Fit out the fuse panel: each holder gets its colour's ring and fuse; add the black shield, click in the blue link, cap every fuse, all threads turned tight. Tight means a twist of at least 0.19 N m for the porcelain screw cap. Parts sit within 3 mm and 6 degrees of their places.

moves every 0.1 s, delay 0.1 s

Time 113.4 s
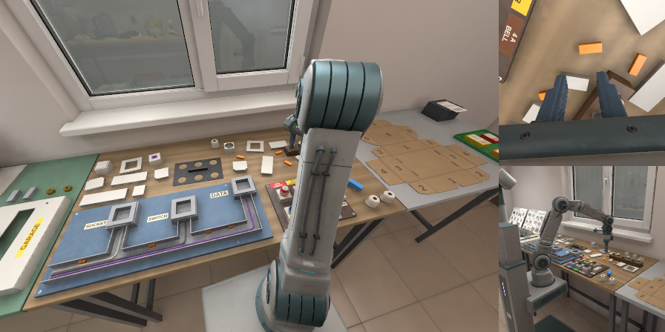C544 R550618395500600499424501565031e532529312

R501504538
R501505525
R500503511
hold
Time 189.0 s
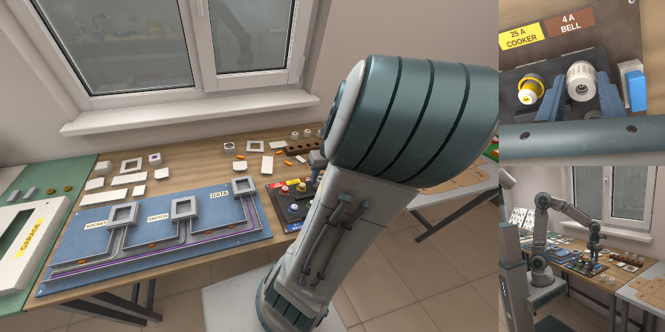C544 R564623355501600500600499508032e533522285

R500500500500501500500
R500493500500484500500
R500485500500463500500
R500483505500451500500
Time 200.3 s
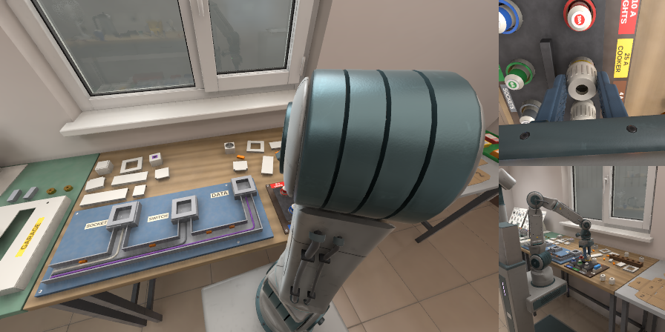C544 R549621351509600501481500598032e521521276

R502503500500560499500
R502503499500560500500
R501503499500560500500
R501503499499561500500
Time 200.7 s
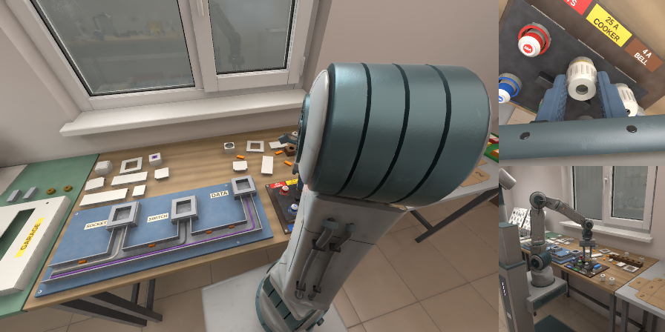C544 R548622351507600495565500576032e524521279

R501503499499557500500
R501503499499536500500
hold
hold
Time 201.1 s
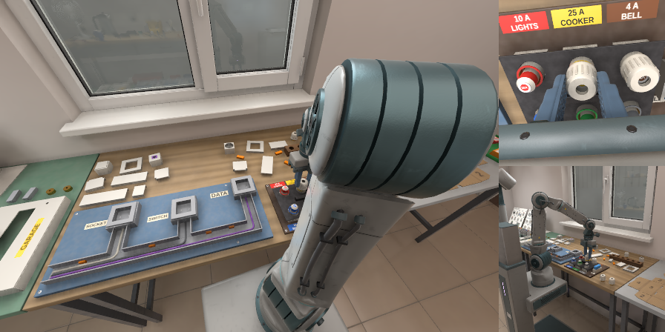C544 R548622351502600492598499522032e527521281

hold
R501503499499501500511
hold
hold
R500500499500500500500
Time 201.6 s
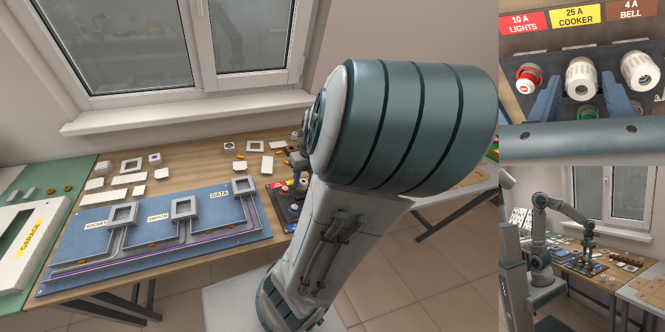C544 R548622350502600491598499521043e528521281

R500499500501486500500
R500498501501463501500
R500498502501447501500
R500499501502441501500
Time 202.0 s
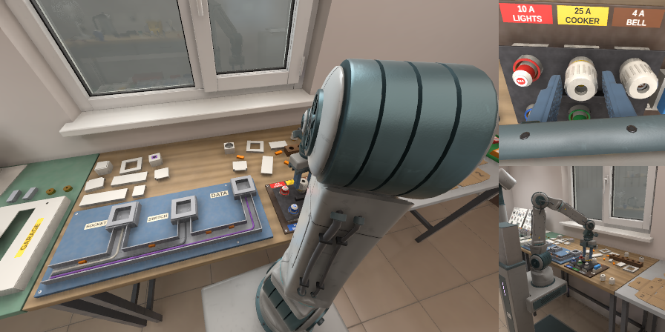C544 R548622351504600493589500545043e527521281

R500500500501440501500
R500500500501440501500
R500500500500441502500e493500496
R500500500500441502500
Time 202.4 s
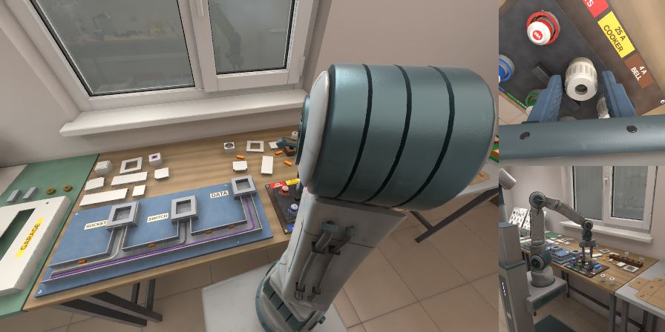C544 R548622351506600499521500598043e523521278

R500500501500440501500
R500500500499440501500
R500500500499440501500
R500500500499440501500
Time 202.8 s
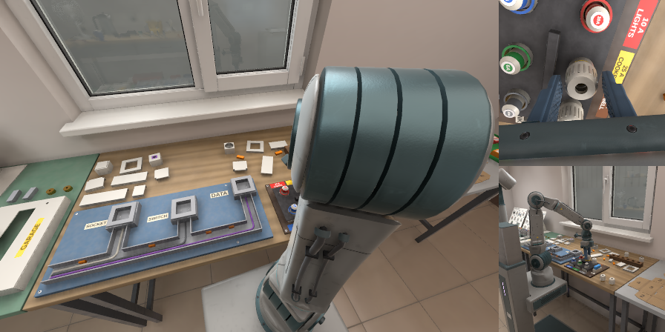C544 R548622351503600502437501578043e522521277

R500500500499440500500
R500500500499440500500
R500500500499441500500
R500500500499441500500
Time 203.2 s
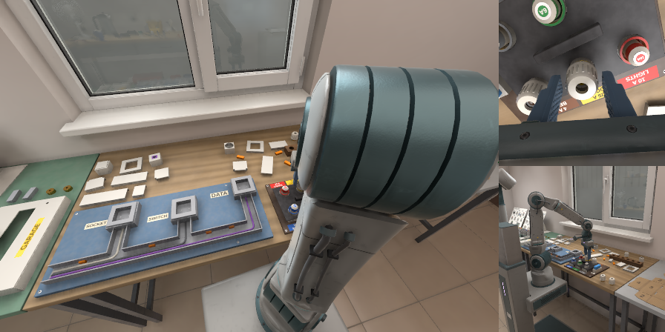C544 R548622351501600502400501499043e524521277

R500500500499440500500
R501500500500440500500
R500500500500440499500
R500500500500440499500
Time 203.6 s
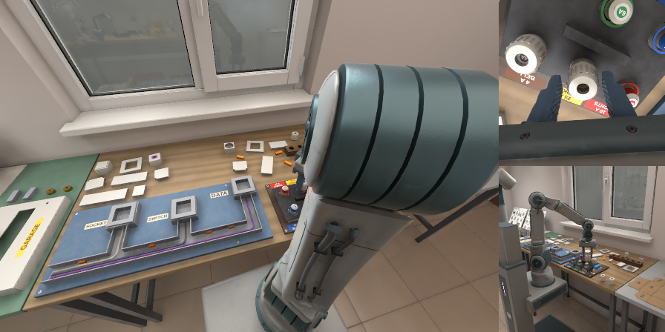C544 R548622351500600500438500421043e525521277

R500500500500441500500
R500500500500441500500
R500500500500440500500
R500500500500440500500
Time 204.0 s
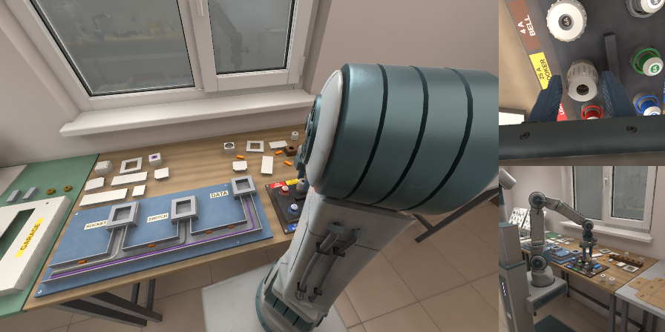C544 R548622351500600500522500403043e526521277

R500500500501454500500
R500500500501478500500
R500500500500494500460
R500500500500500500460
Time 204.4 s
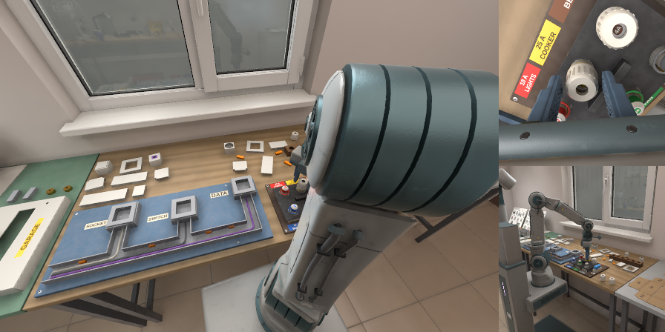C544 R548622351501600500577500436043e526521277

R500500500500501500460
R500500500500500500490
R500500500500513500490
R500500500500537500490
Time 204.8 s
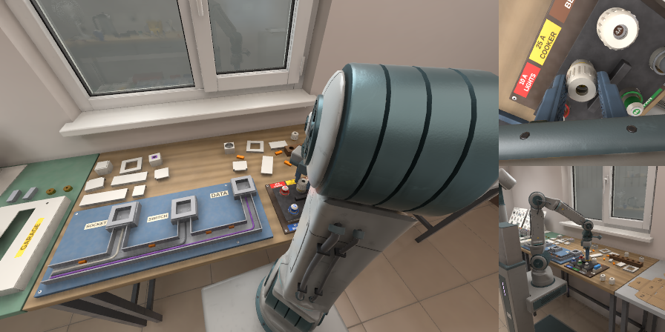C544 R548622351501600500577500436033e526521277

R500501500500554500500
R500501500500559500500
R500501500500560500500e496500502
R500501501500560500500
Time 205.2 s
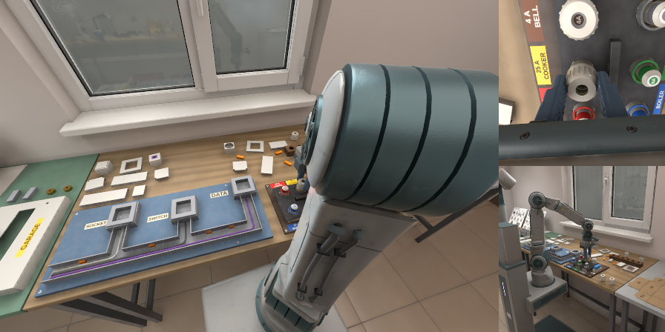C544 R548622351501600500518500402033e526521277

R500501501500561500500
R500501501500560500500
R500501501500560500500
R500501501500560500500
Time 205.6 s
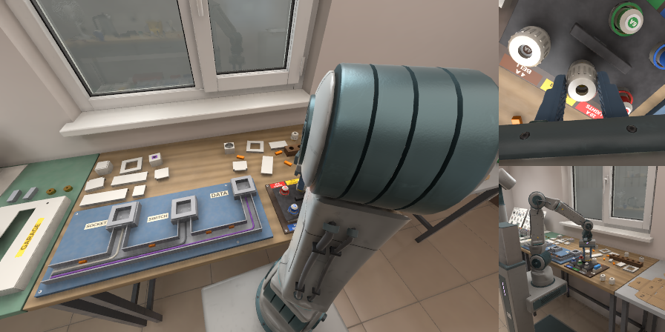C544 R548622351501600500434501425033e525521278

R500501502500560500500
R500501502500560500500
R500501502500559500500
R501501502500559500500
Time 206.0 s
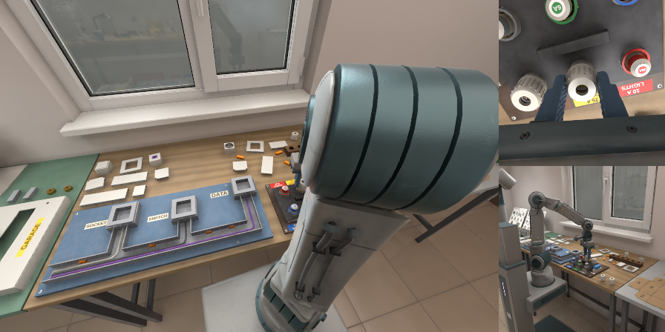C544 R548622351501600500400501505033e525521278

R501501502500560500500
R501501502500560500500
R501501502500560500500
R501501501500560500500
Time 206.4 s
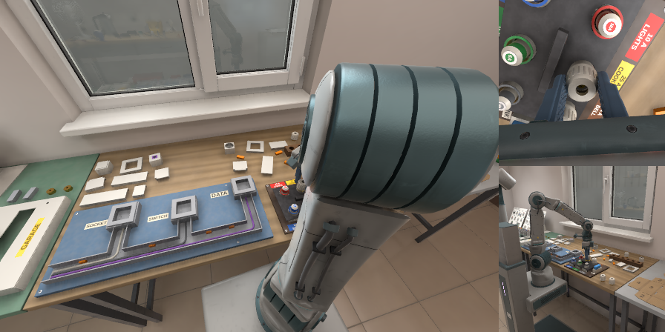C544 R548623351501600500441501581033e525521278

R502501501500560500500
R502501501500560500500
R502501501500559500500e497500502
R501501501500559500500
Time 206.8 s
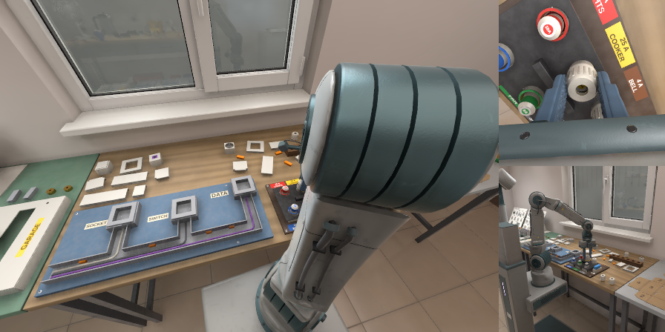C544 R548623351500600500526500596033e525521278

R501501500500560500500
R501501500500560500500
R501500500500547500500
R501500500500523500500
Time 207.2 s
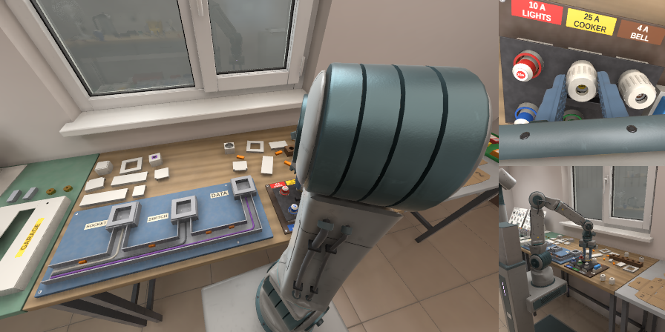C544 R548623351500600500592500540033e524521278

hold
hold
R501500500500500500510
hold
